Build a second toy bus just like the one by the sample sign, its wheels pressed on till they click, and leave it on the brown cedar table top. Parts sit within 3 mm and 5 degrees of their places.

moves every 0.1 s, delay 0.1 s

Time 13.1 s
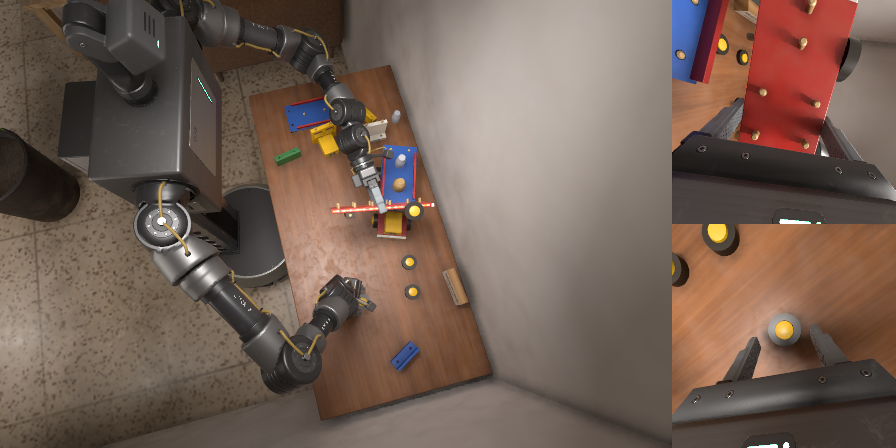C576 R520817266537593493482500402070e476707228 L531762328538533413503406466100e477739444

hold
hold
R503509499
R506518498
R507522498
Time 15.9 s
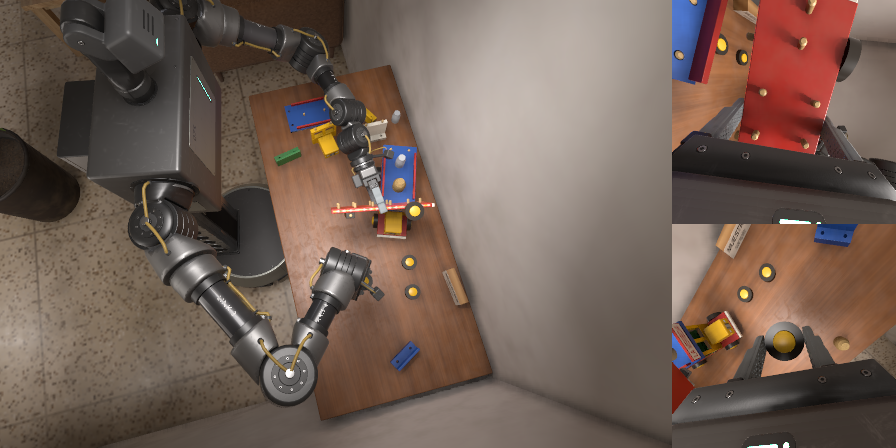C576 R519761279532595499461512408051e477673227 L531762327538533413503406466100e477740444

R491442539509507502500e503448517
R487455553509506502500e512456527
R485470562509505502500e520466536 L499499501
R484487566509504502500e527481544
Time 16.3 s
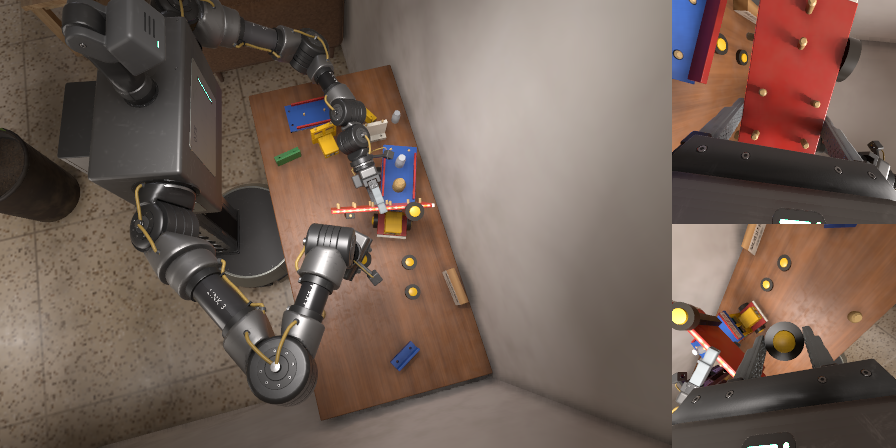C576 R515741295530595507453521414051e481656237 L532762327538533413503406466100e477739444

R486499563508504501500e529491544
R489511546e526502536
R494517528503501500500e518507524
R497514512
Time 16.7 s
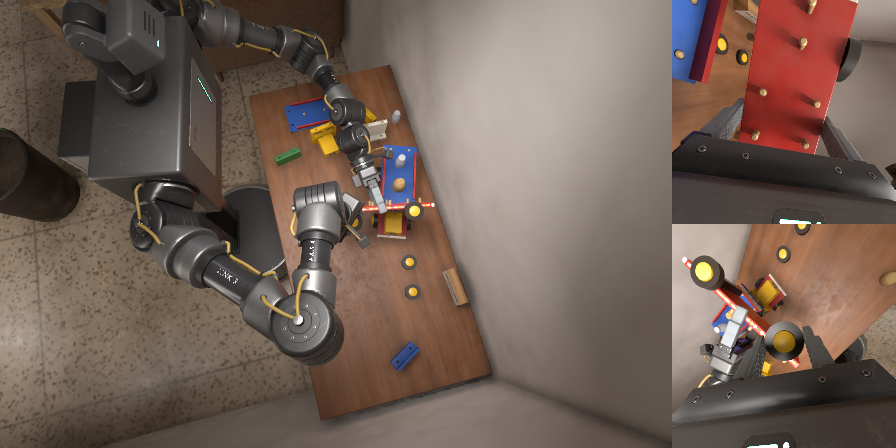C576 R510741316530595513449527418051e491655251 L532762328538533413503406466100e477739444

hold
hold
hold
hold
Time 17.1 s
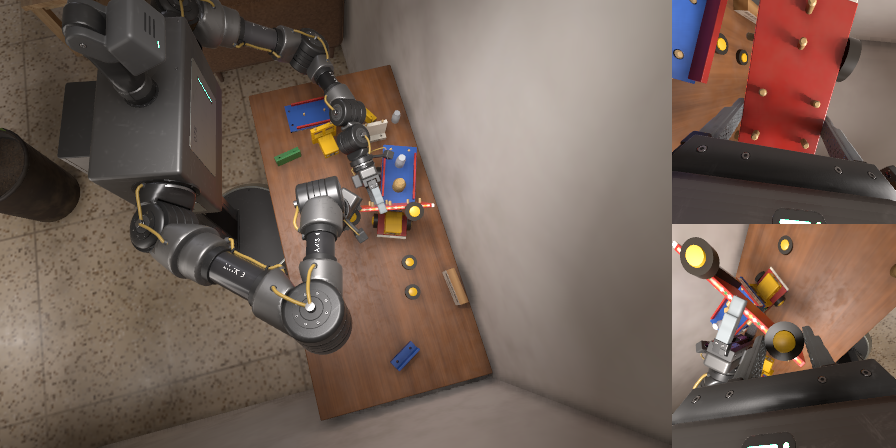C576 R510744318530594514449528419051e492656252 L531762327538533413503406466100e477740444

hold
R500502502
R500506503500499501500
R500509504
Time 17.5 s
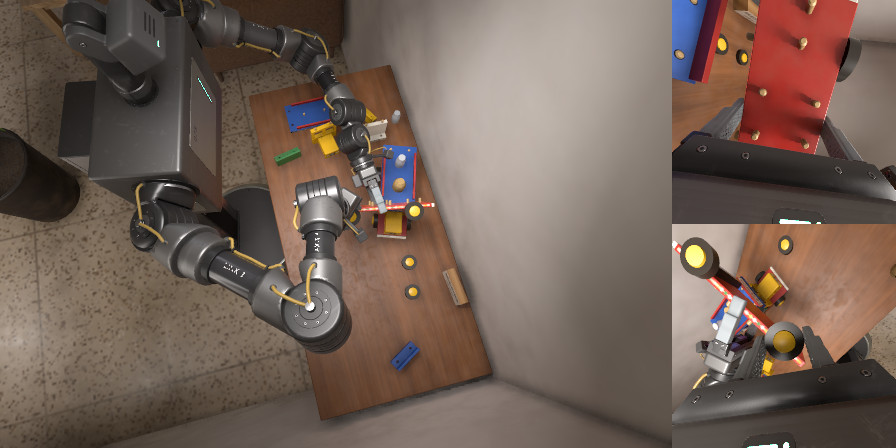C576 R510744318530594514449528419051e492656253 L531762328538533413503406466100e477740444

R500511504
R499511504
R499512505
R499512505
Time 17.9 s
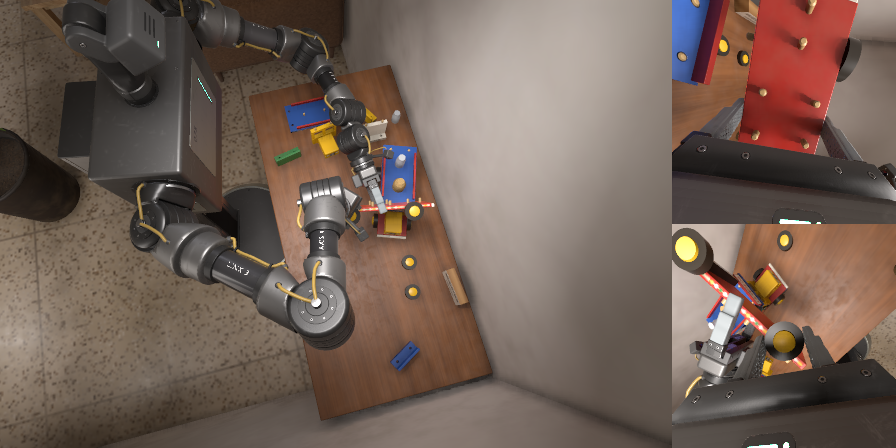C576 R510748320529595514449528418051e494659255 L532762328538533414503406466100e477740444

R499511505
R499505502
R499497499
R500493497
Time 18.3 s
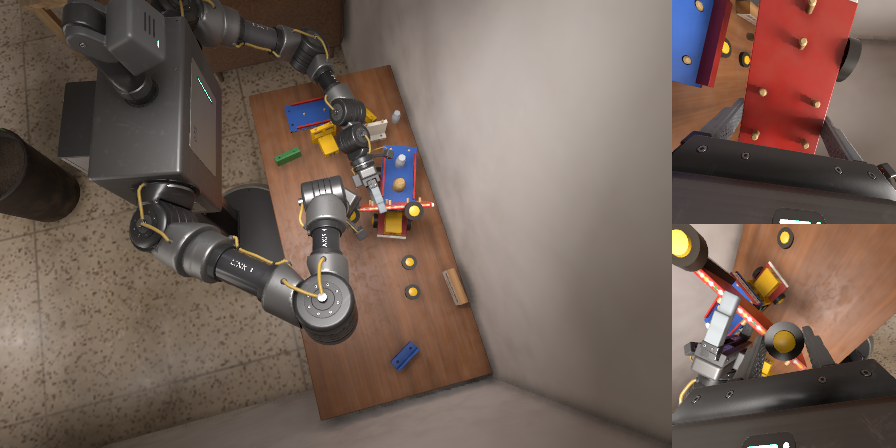C576 R510750321529595514449528418051e495660255 L532763328538533414501407464100e477740444

R500492497
R500494498
hold
hold
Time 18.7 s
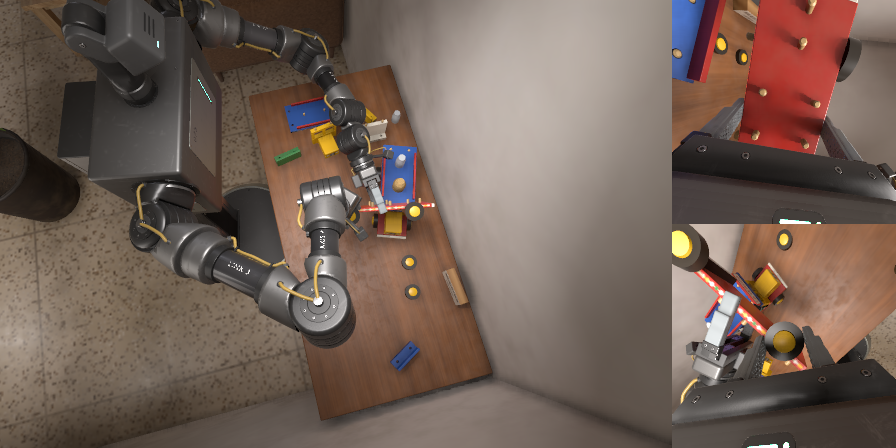C576 R510748320528595514449527418051e494659254 L531761327538533414503406466100e477739444

R500499500501501499515
R500498500
hold
hold
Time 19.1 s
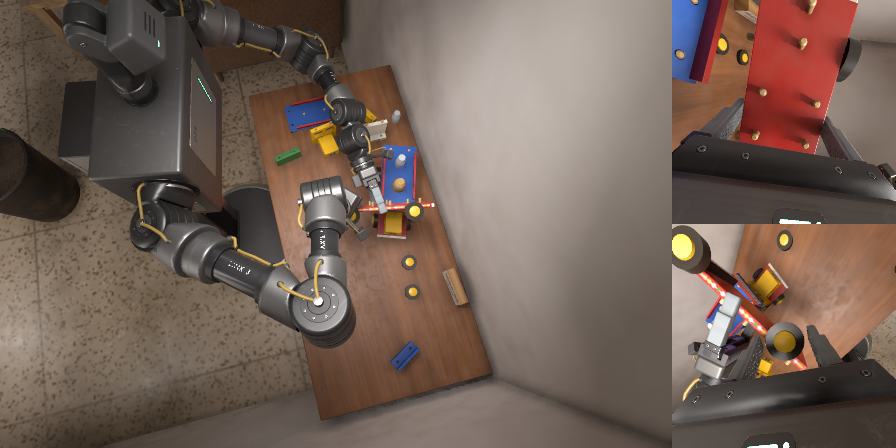C576 R510748320529595514449528419066e494659254 L532762328538533413503406466100e477740444

hold
hold
R499498499
R500490495
R503482488499499500500
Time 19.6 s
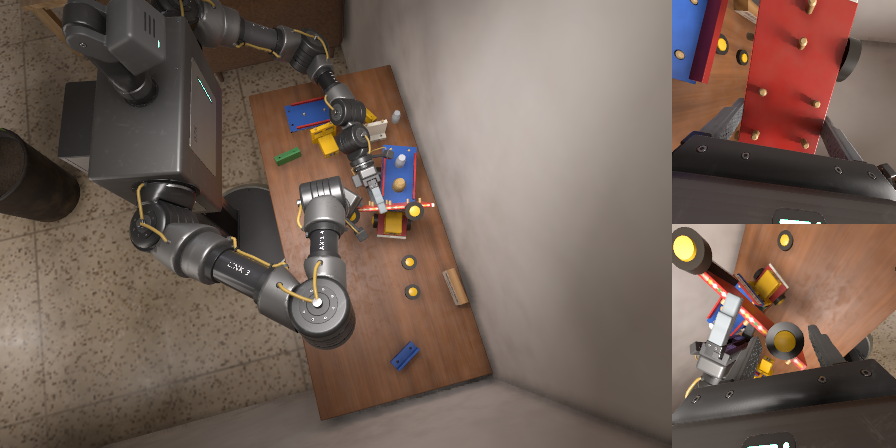C576 R510747319529595515449528419066e493658253 L532762328538533413503406466100e477740444

R519483475497498499500
R535491463495497498500e484499474
R547501455493496498500
R551510453492495497500
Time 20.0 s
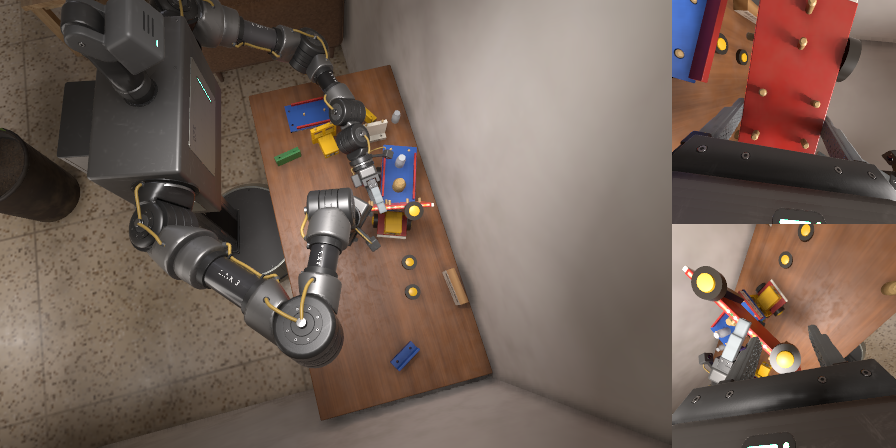C576 R523743305530595509453523415066e488657244 L531762327538533413503406466100e477739444

R549522455492494497500
R545533459491494496500
R537545466491494495500
R531554471491493495500e509531503
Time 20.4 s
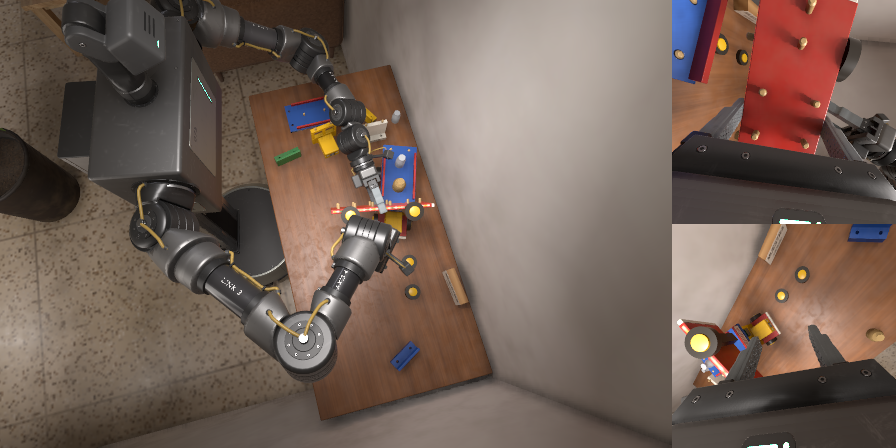C576 R539754292533594503460517410066e488666240 L531762327538533413503406466100e477739444

R525561476491493495500
R522563479491492495504 L499499500501500498500
R520564482492492494500 L497499500504503491500
R519565484493492494500 L493499499509506482500
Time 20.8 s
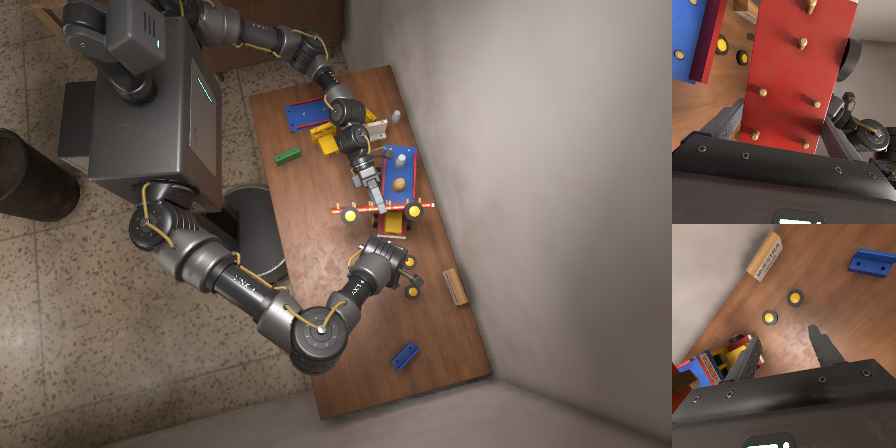C576 R548777283539592496471508405067e491680243 L531762327538533414499407464100e477739444

R518565485493493494500 L489499498515510471500
R518565486494494495500e503549511 L487498497520513463500
R518563487495494495500 L487499498523515459500
R519559488496495496500 L488498498524516458500
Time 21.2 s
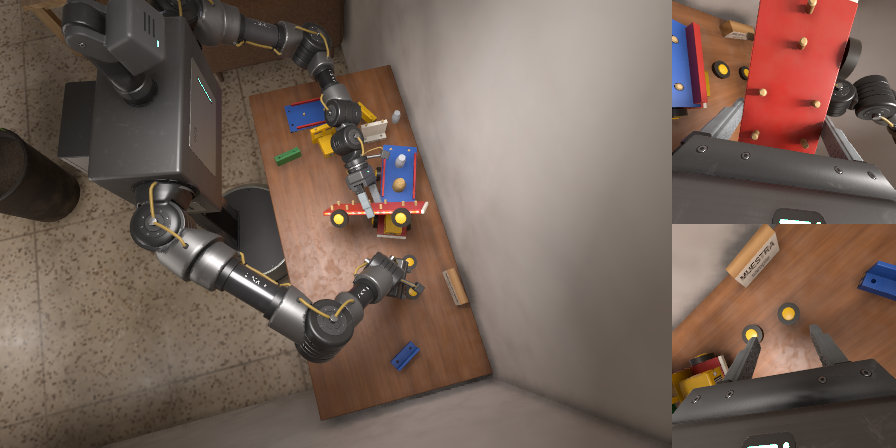C576 R555802277545589492479502402070e493698247 L527762326540537416454429447100e480734445

R517547492 L488499498525518457500
R514533497499498498500 L489499498525518457500e515474498
R508517500 L489499499526519458500
L489499499526519459500
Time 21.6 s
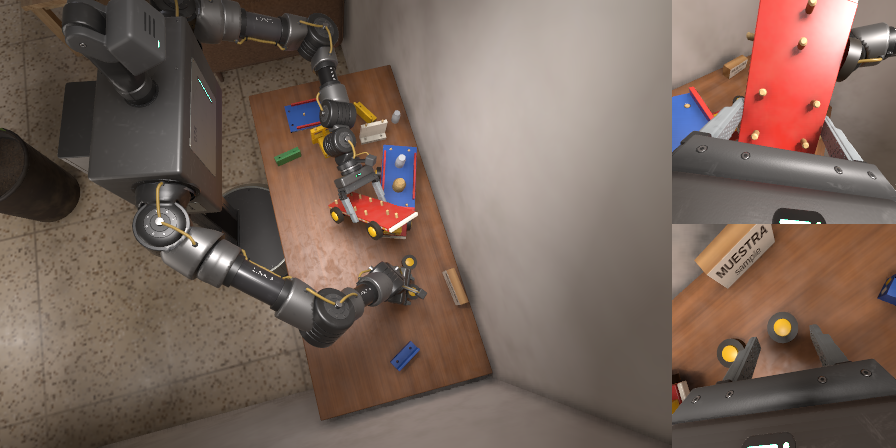C576 R561816274547588491482500402070e494709253 L523762326543541420415487448100e486724445

R500501501 L489498498526519459500
L488499498526520459500
L489499498527521460500
L489499498527521461500
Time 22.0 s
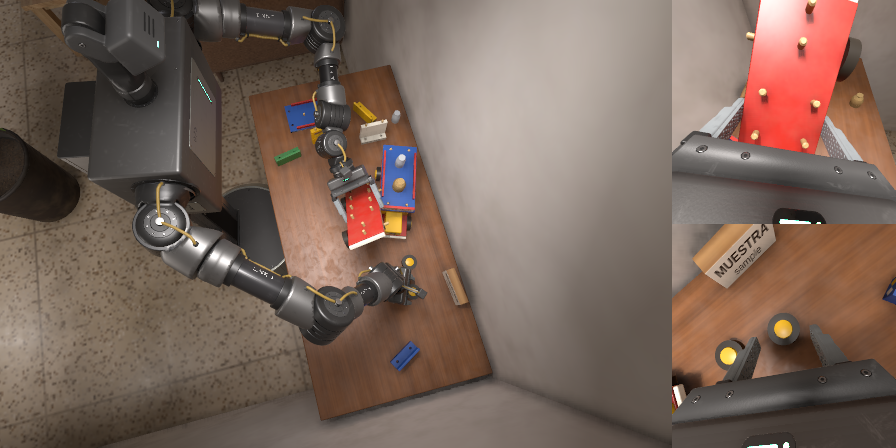C576 R561816274547588492482500402070e494710253 L519762325545546423415549479100e490714441

L488499498526521463500
L487499498525520465500
L489498498521517472500
L490498498516513479500e506478485
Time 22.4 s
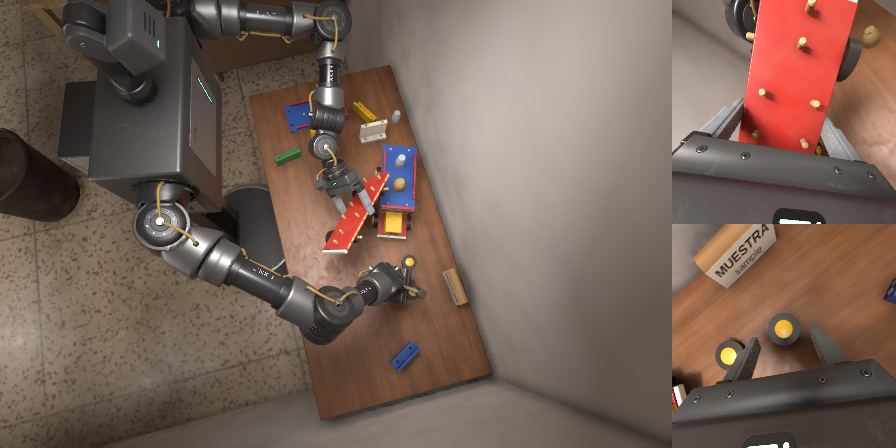C576 R561816275547588492482500402070e494710253 L514761324548549427447582521100e494704435

L494499500508507489500e503487491
Le501495496
L500499501500500499500
hold
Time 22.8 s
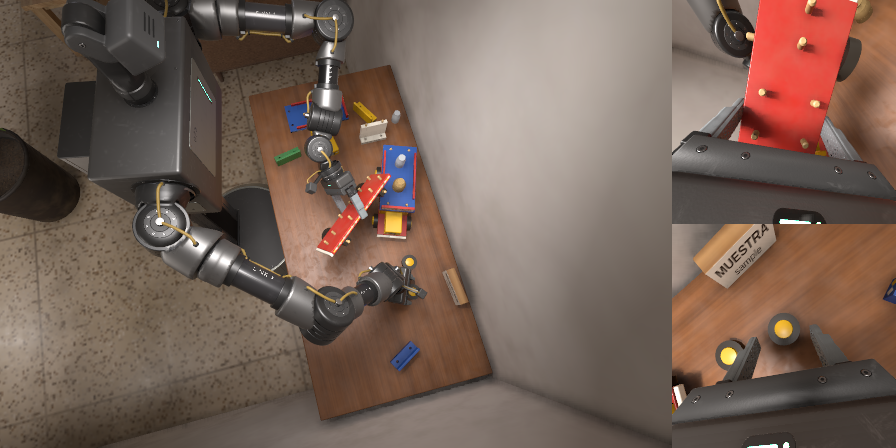C576 R561816275547588492482500402070e494710253 L513761324548550428457585530100e495700433

hold
R504509499 L500499500500500500500
R509518499500500499500
R511522499
